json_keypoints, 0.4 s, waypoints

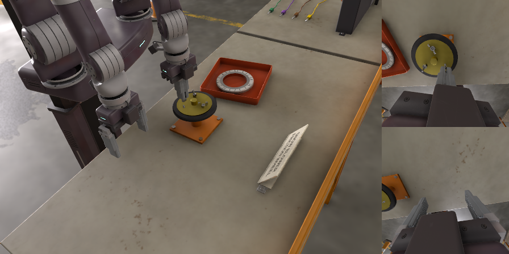R 306 -280 182, 0 0 -100, -19 -98 0, 94. L 340 -40 151, 1 0 -100, -41 -91 0, 3. Base. Camera 724 -712 750, -35 63 -69, 91 40 -9
{"right": {"points": [304.9, -279.9, 302.0, 316.4, -224.4, 182.0, 294.6, -335.8, 182.1]}, "left": {"points": [339.0, -39.7, 271.5, 335.0, -50.4, 151.5, 344.4, -29.6, 151.5]}, "base": [0.0, 0.0, 0.000]}

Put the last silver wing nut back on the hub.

{"right": {"points": [303.6, -280.8, 302.1, 315.6, -224.8, 182.3, 294.2, -336.3, 181.8]}, "left": {"points": [336.0, -39.8, 258.6, 333.2, -48.9, 138.6, 341.4, -30.7, 138.7]}, "base": [0.1, 0.2, 0.000]}
